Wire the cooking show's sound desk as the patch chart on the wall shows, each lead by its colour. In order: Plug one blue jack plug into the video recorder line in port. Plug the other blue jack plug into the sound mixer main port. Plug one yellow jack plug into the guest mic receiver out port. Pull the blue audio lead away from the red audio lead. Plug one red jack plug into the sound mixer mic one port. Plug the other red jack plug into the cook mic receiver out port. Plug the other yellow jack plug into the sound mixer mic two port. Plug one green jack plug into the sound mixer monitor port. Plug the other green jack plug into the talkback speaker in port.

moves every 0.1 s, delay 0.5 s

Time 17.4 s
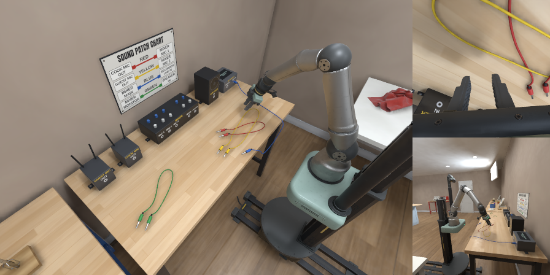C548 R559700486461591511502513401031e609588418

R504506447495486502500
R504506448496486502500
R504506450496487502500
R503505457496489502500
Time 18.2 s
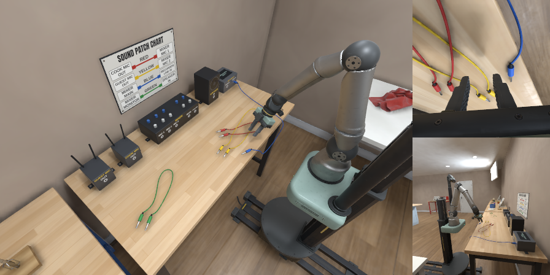C548 R563705436457588480545502411034e623580407

hold
R500500500
R499502499
R495509497e487503503
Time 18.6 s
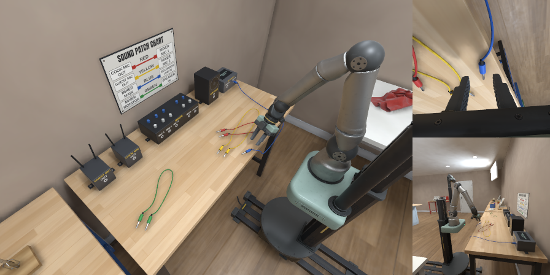C548 R563706426457586474553500415034e623580406

R491517494e479507507
R489521493
R490521495
R492517495
R494513496
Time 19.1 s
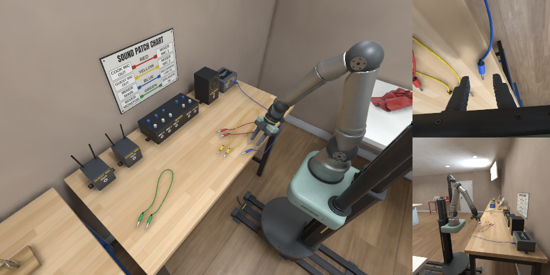C548 R563707426457586473553500415034e621580406

R496507498
hold
hold
R500499500500500500466
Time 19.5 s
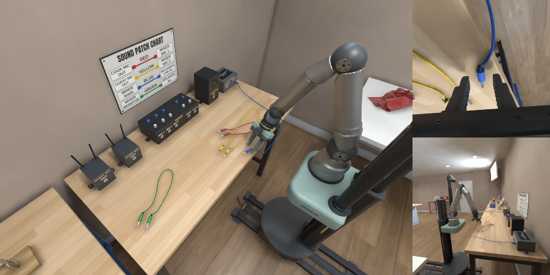C548 R559716423457586473553500415034e611584411

R500500500
hold
hold
R500499500
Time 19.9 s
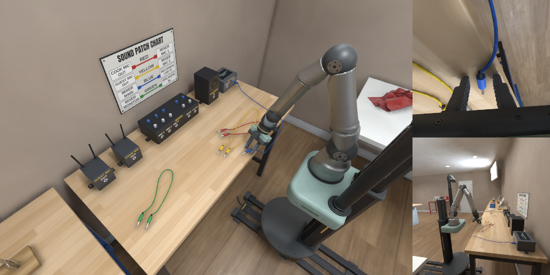C548 R557718422457586473553500415034e609585412

R500492500
R500485501
R500480504
R500478508
R500480508
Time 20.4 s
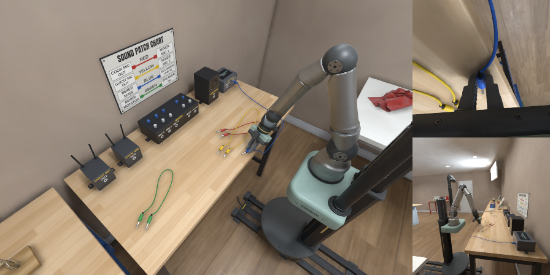C548 R557718422457586473553500415012e610585412

R499485506
R499492504
hold
hold
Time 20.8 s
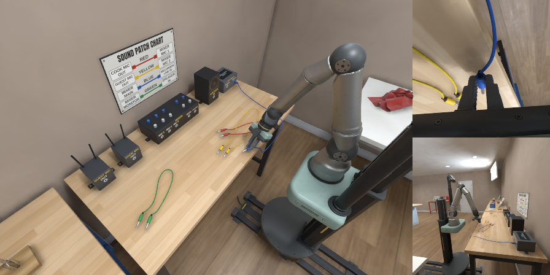C548 R557711424457586474553500415012e617582407

hold
hold
R494493506500504500500
R487486514500509500500
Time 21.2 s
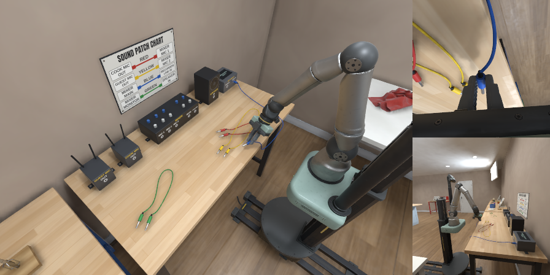C548 R557706426457586473553500415012e619581406

R480480520500512500500
R475477525500515500500
R473476527500517500500
R472476527500517501500
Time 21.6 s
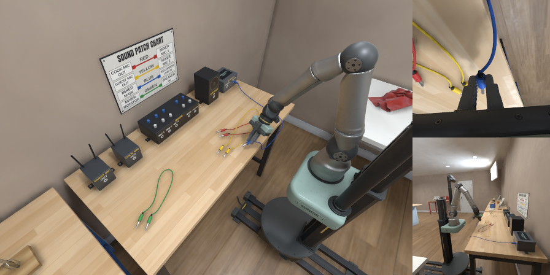C548 R556705427457586474551500414012e620581405

R471478526501517501500
R471481525501517500500
R471485524500518500500
R470489524500518501500
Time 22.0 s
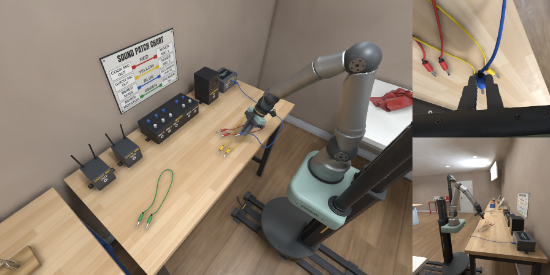C548 R547696436453587483534500406012e621580404

R468493522500517501500
R467498519500517500500e471510496
R466506517500518500500
R465513514501517500500
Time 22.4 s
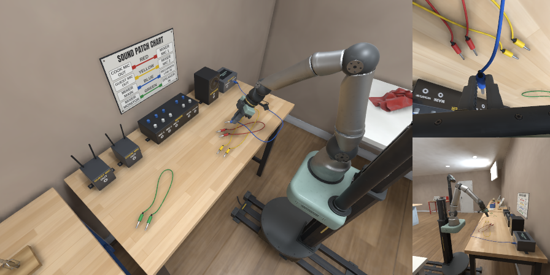C548 R534687447450587496508500400012e619581403

R464520513501517501500
R463525511500517501500
R465528511500517500500
R468528512500515500500
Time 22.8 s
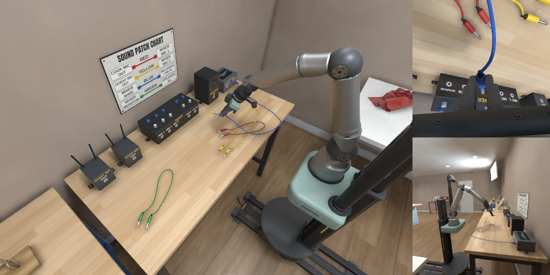C548 R520685456451587509481500402012e609584403

R473528513501513501500
R478528515501511501500
R484523513500508500500
R489517510500505500500
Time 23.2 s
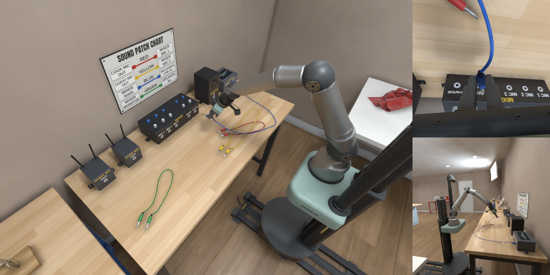C548 R502696463456587523453500412012e585597399

R495509506
R499503502500501500500
hold
hold
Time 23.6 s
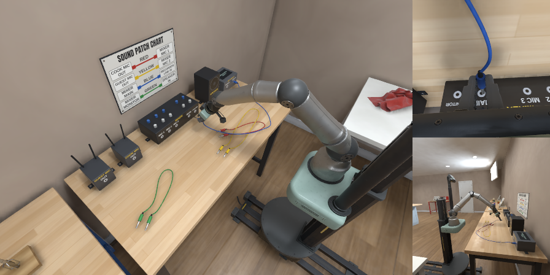C548 R492707468460586530440500420012e574608397

hold
R495501504
R490501508e493510503
R490501508e493510504
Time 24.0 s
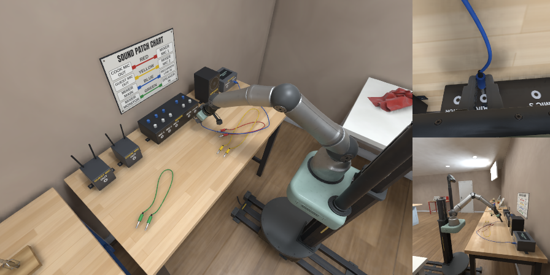C548 R490710470461586532437500422012e569613397

R491499507500500501500e495508504
R492500507
R493500506
R492500507
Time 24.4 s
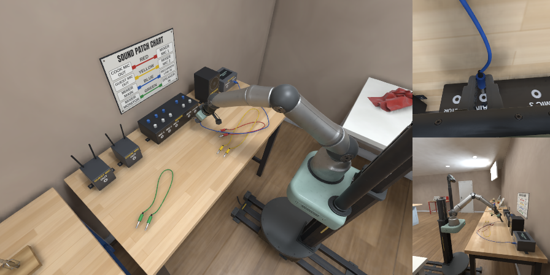C548 R488711471461587532437500422012e567615398

R490500508
R490500508
R488499510
R488500510
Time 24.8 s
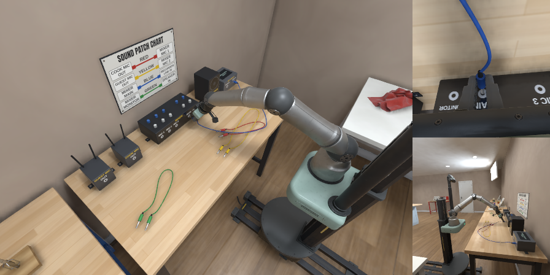C548 R484710474461586532437500422012e566618399

R486500511
R491500507
hold
hold
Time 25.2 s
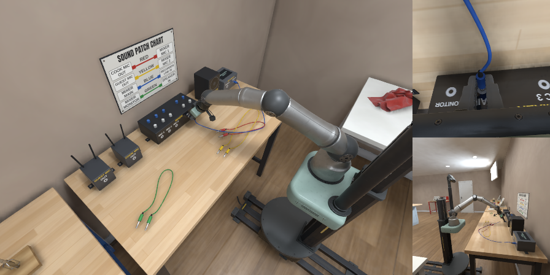C548 R481710477462587531437500422012e563623402

hold
R497500502
R501500499
hold
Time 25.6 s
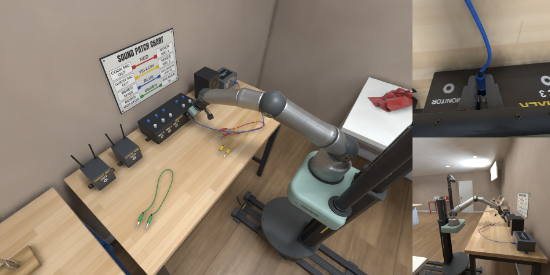C548 R479710479462587531437500422012e562625404

R501500499
hold
hold
R501500499500500500516
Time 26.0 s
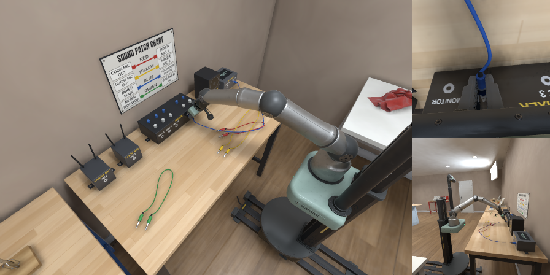C548 R479710479461587531437500422012e563624403

hold
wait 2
R502495498
R507485494
R512476490500498500500
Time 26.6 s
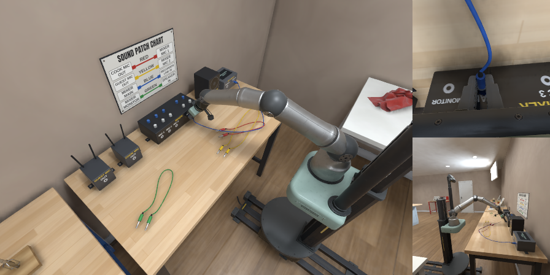C548 R479710478461586531437500422028e563623403

R516472486500495500500
R517479485500491501500
R516490484500486501500
R515498485499482501503e523478515
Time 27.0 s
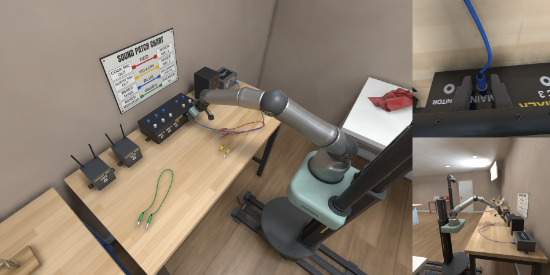C548 R479710478461586532437500422028e563623403

R514500485499481501500e523481518
R513500485500482501500
R514499484500482501500
R514500484499481501500
